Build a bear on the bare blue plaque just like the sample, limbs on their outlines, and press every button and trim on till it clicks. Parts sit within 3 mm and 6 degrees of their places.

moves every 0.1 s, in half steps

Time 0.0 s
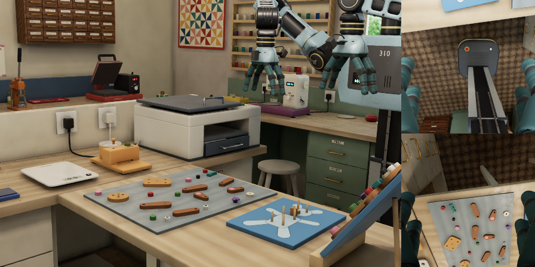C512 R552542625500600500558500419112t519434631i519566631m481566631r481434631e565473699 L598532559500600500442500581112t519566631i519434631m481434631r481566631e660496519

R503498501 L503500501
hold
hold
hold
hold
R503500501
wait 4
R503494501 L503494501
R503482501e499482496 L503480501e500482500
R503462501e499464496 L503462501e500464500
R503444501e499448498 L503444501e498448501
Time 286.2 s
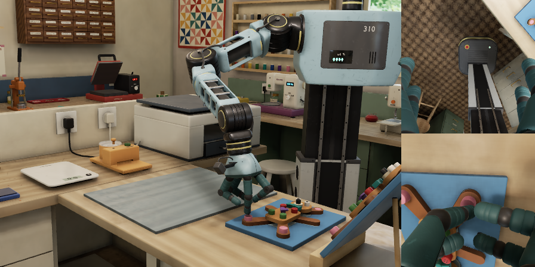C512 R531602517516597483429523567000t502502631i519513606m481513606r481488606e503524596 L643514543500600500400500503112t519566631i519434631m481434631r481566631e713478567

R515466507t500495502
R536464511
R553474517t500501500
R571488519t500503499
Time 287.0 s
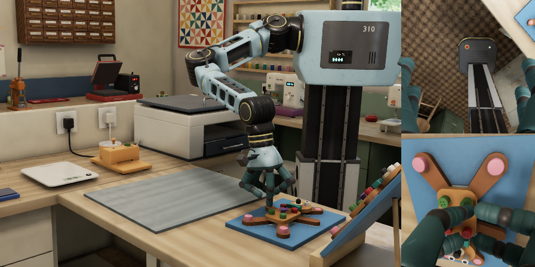C512 R545598520516597484429522567000t502500632i519513606m481513606r481488606e503524595 L643514542500600500400500503112t519566631i519434631m481434631r481566631e713478568

R506526504
R501530504e508506493
R501536504
R499536504
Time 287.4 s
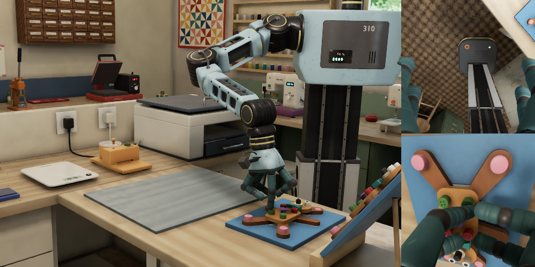C512 R546599520516597483429524566000t501502631i519513606m481513606r481488606e504524595 L643514543500600500400500503112t519566631i519434631m481434631r481566631e713478568

Rt500499501
Rt499497502
hold
Rt500496502
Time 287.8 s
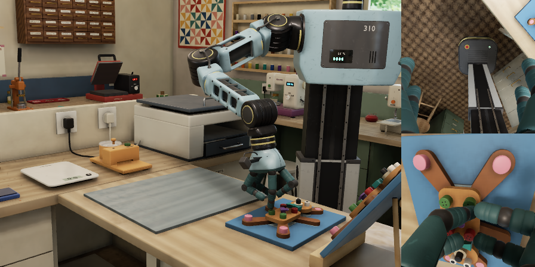C512 R546599519516597482429524566000t501504631i519513606m481513606r481488606e504524594 L644514543500600500400500503112t519566631i519434631m481434631r481566631e713478567

Rt500495502
R496532506t500494502
R496516506t500494503
R498498505t500493503
R503488508
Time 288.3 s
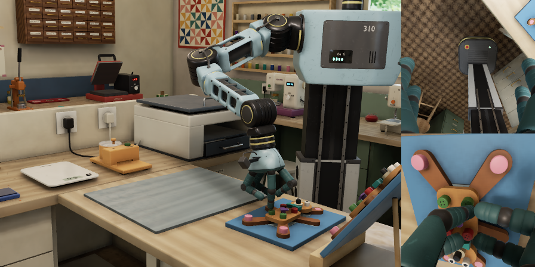C512 R545599520516597483429523567000t501501632i519513606m481513606r481488606e504524595 L643514543500600500400500503112t519566631i519434631m481434631r481566631e713478567

R511484513
R521484524
R532486537t500502499
R541492549t500503499
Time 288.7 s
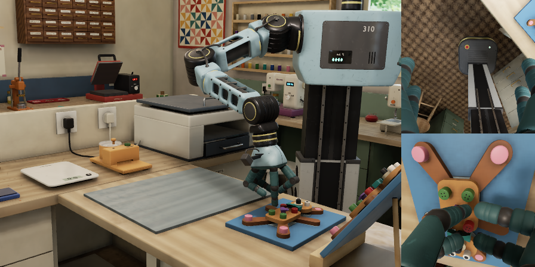C512 R548597522516597484429523567000t501497634i519513606m481513606r481488606e502523596 L643514542500600500400500503112t519566631i519434631m481434631r481566631e713478568

R546498552t500503499
R535506539t500502499
R521512522
R508520510
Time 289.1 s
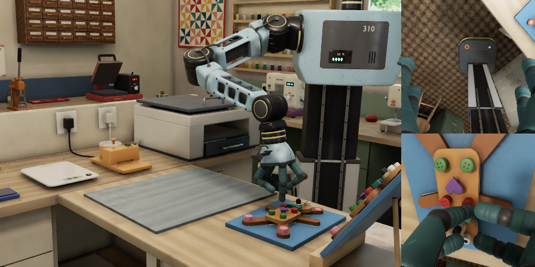C512 R554597529516597484429523567000t501500632i519513606m481513606r481488606e502523598 L643514542500600500400500503112t519566631i519434631m481434631r481566631e713478568

R504528505
R501530504
R499536504
R499536504
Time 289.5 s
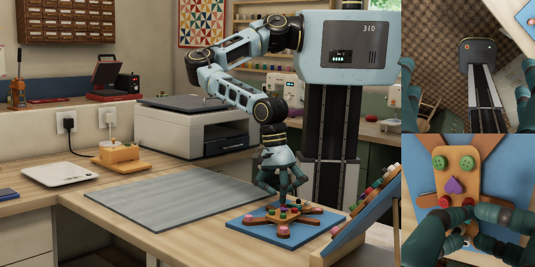C512 R554599529516597483429524566000t501502631i519513606m481513606r481488606e502524597 L643514543500600500400500503112t519566631i519434631m481434631r481566631e713478568

hold
R498534505
hold
hold
R496514506
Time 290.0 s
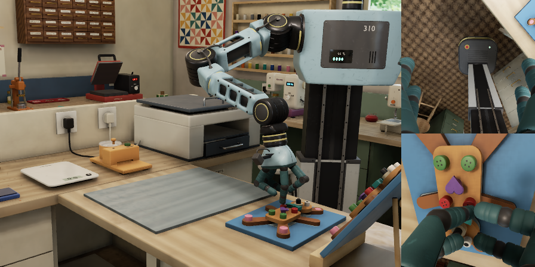C512 R554599529516597482429524566000t501503631i519513606m481513606r481488606e502524597 L644514543500600500400500503112t519566631i519434631m481434631r481566631e713478567

R498496507t500497502
R501482510t500497502
R512472515t500497502
R527472529
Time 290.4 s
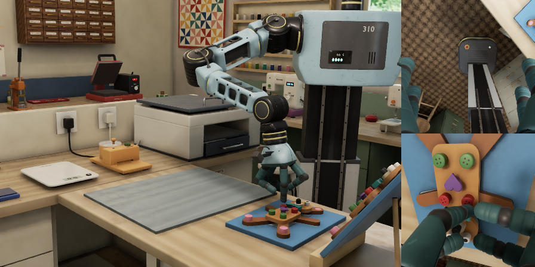C512 R555597530516597484429523567000t501499633i519513606m481513606r481488606e502523598 L643514541500600501400500503112t519566631i519434631m481434631r481566631e713478567

R543480544t500501500
R557490558t500502499
R563498563
R547510547
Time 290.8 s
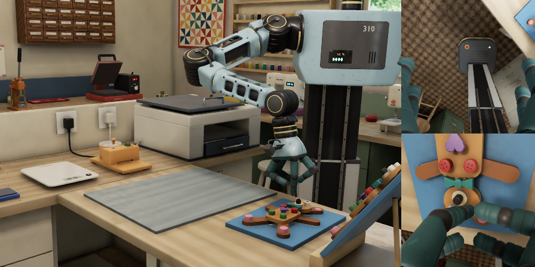C512 R563595538516597484429523567000t501500633i519513606m481513606r481488606e501523599 L643514542500600500400500503112t519566631i519434631m481434631r481566631e713478568

R527522529
R511530513
R505534507
R501534504
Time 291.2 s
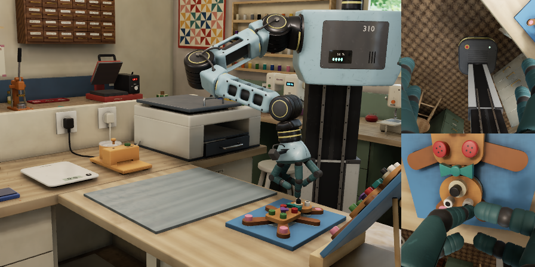C512 R566599540517597484429523567000t501502632i519513606m481513606r481488606e502525599 L643514542500600500400500503112t519566631i519434631m481434631r481566631e713478568

R499534504
R499534503
Rt500497501
hold
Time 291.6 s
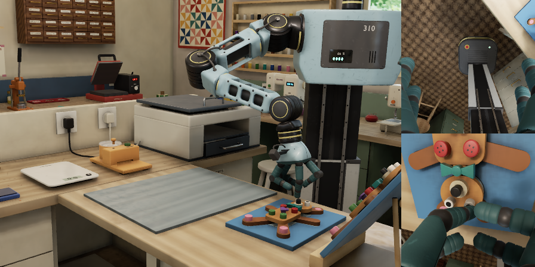C512 R566599540517597483429524566000t501503631i519513606m481513606r481488606e502526599 L644514543500600500400500503112t519566631i519434631m481434631r481566631e713478567

Rt500496502
hold
Rt500495502
R496530506t500494503
R498514505t500493503
R498496505
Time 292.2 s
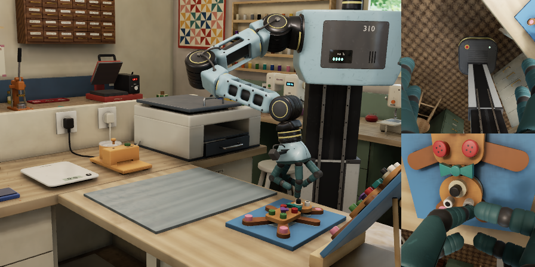C512 R566599540516597483429523566000t501502632i519513606m481513606r481488606e502526599 L643514543500600500400500503112t519566631i519434631m481434631r481566631e713478567

R499476503508500504500t500493503
R495458504512502509500
R469446515513510512500t500498500
R435446532514518514500t500503499
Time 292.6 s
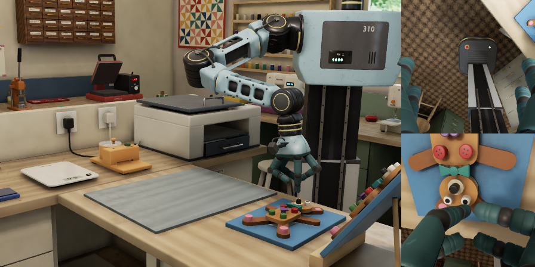C512 R563593541512599488430517569001t501496634i519513606m481513606r481488606e502524598 L643514542500600500400500503112t519566631i519434631m481434631r481566631e713478568

R398458547515526514500t500504498
R373470554515532514500
R359480557517536513500t500502499
R353484559517538513500
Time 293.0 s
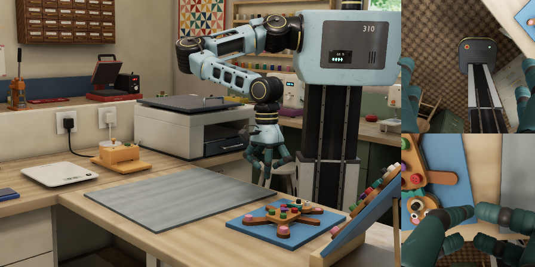C512 R544589549504600495442506581000t501500632i519513606m481513606r481488606e495515608 L643514542500600500400500503112t519566631i519434631m481434631r481566631e713478568

R354486561514538510500
R355484562508540506500
R355482562503540503500
R355480562501540502500
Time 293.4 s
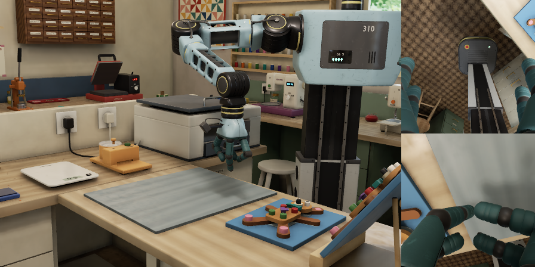C512 R520586559501600499461501592000t501500632i519513606m481513606r481488606e490503622 L643514542500600500400500503112t519566631i519434631m481434631r481566631e713478568

R358480559501538502500
R365480557501534502500e504438571
R380480549501530502500
R399484544500524500500
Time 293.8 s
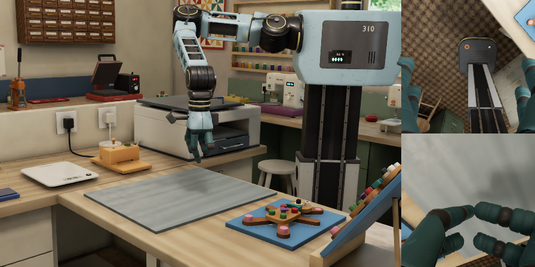C512 R499583568500600499479501598000t501500632i519513606m481513606r481488606e491491633 L643514542500600500400500503112t519566631i519434631m481434631r481566631e713478568

R425488535500518500500
R447490525501512502500
R469494515501508502500
hold
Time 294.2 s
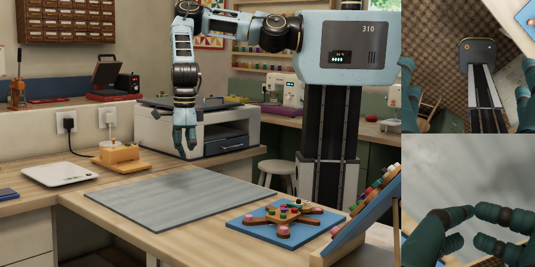C512 R491582572500600500486500599000t501500632i519513606m481513606r481488606e492488638 L643514542500600500400500503112t519566631i519434631m481434631r481566631e713478568

hold
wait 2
Rt501497502i500501503m500502503r500498503
Rt505481506i500511515m500512515r500488515
Rt510460506i500531525m500532525r500468525
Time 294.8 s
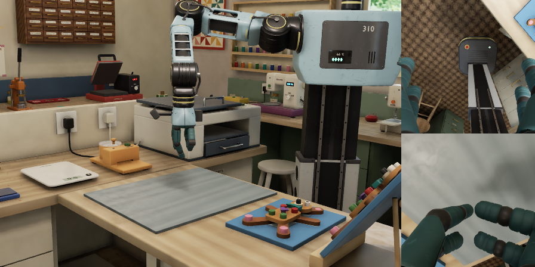C512 R490582572500600500486500599004t503495635i519515610m481515610r481485610e492488638 L643514542500600500400500503112t519566631i519434631m481434631r481566631e713478568

Rt514446499i500544522m500544522r500456522
Rt510453494i500539513m500539513r500461513
Rt506469492i500529502m500528502r500471502
Rt504486495i500515499r500485499
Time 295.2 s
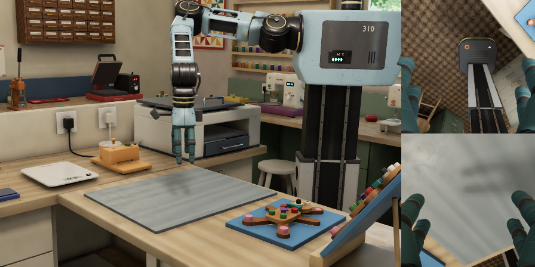C512 R490582572500600500486500599103t515439633i519559632m481559632r481441632e492488638 L643514542500600500400500503112t519566631i519434631m481434631r481566631e713478568

Rm500507499
hold
hold
hold
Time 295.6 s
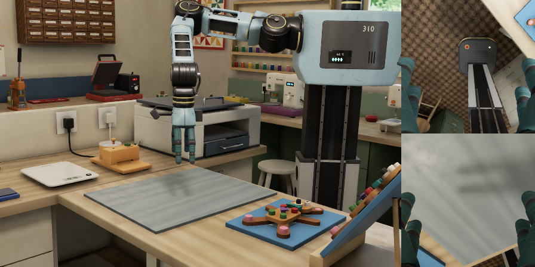C512 R490582572500600500486500599112t518434631i519566631m481566631r481434631e492488638 L643514542500600500400500503112t519566631i519434631m481434631r481566631e713478568

hold
hold
hold
hold
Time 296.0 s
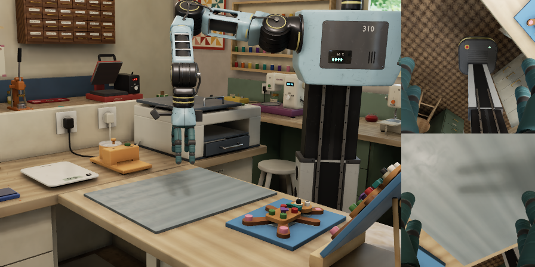C512 R490582572500600500486500599112t518434631i519566631m481566631r481434631e492488638 L643514542500600500400500503112t519566631i519434631m481434631r481566631e713478568

done
